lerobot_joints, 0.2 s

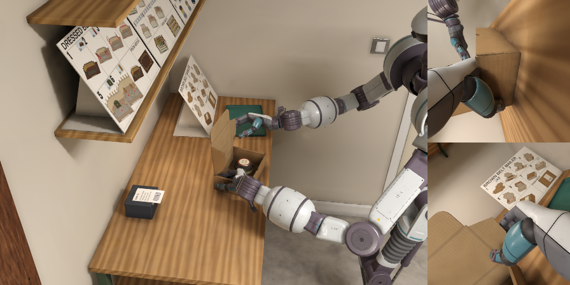R joints 13 46 -26 113 -21 -41 146, 691 -285 980, 77 55 -32, 58 -82 0, 44, tips 22 26 153, 30 90 155, 6 90 154. L joints 38 22 -38 84 -98 43 59, 754 -34 880, 77 -36 -52, 40 91 -4, 3, tips 21 -42 153, 31 -65 154, 6 -66 155. Torso joints 563. Base. Camera 699 1495 2149, 5 -82 -57, -100 -5 0
{"right_j1.pos": 12.9, "right_j2.pos": 45.7, "right_j3.pos": -26.0, "right_j4.pos": 113.0, "right_j5.pos": -20.7, "right_j6.pos": -41.2, "right_j7.pos": 145.8, "right_grip.pos": 37, "right_thumb_x.pos": 21.5, "right_thumb_y.pos": 26.1, "right_thumb_z.pos": 153.2, "right_index_x.pos": 29.6, "right_index_y.pos": 90.4, "right_index_z.pos": 154.7, "right_middle_x.pos": 5.6, "right_middle_y.pos": 90.1, "right_middle_z.pos": 154.2, "left_j1.pos": 37.8, "left_j2.pos": 21.8, "left_j3.pos": -38.4, "left_j4.pos": 83.7, "left_j5.pos": -98.1, "left_j6.pos": 43.5, "left_j7.pos": 59.0, "left_grip.pos": 3, "left_thumb_x.pos": 21.0, "left_thumb_y.pos": -41.8, "left_thumb_z.pos": 152.9, "left_index_x.pos": 30.6, "left_index_y.pos": -65.4, "left_index_z.pos": 154.0, "left_middle_x.pos": 6.2, "left_middle_y.pos": -65.6, "left_middle_z.pos": 155.1, "t1.pos": 562.8, "forward.pos": 0.0, "left.pos": 0.0, "turn_left.pos": 0.0}

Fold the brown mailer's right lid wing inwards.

{"right_j1.pos": 13.2, "right_j2.pos": 45.2, "right_j3.pos": -25.9, "right_j4.pos": 113.2, "right_j5.pos": -21.0, "right_j6.pos": -42.2, "right_j7.pos": 145.6, "right_grip.pos": 37, "right_thumb_x.pos": 21.6, "right_thumb_y.pos": 25.9, "right_thumb_z.pos": 153.5, "right_index_x.pos": 29.6, "right_index_y.pos": 90.3, "right_index_z.pos": 155.0, "right_middle_x.pos": 5.6, "right_middle_y.pos": 89.4, "right_middle_z.pos": 153.8, "left_j1.pos": 37.3, "left_j2.pos": 21.5, "left_j3.pos": -38.0, "left_j4.pos": 83.2, "left_j5.pos": -97.0, "left_j6.pos": 42.9, "left_j7.pos": 56.4, "left_grip.pos": 0, "left_thumb_x.pos": 24.2, "left_thumb_y.pos": -69.1, "left_thumb_z.pos": 142.1, "left_index_x.pos": 29.1, "left_index_y.pos": -48.8, "left_index_z.pos": 146.7, "left_middle_x.pos": 6.8, "left_middle_y.pos": -54.1, "left_middle_z.pos": 149.6, "t1.pos": 561.9, "forward.pos": -0.1, "left.pos": -0.1, "turn_left.pos": 0.0}
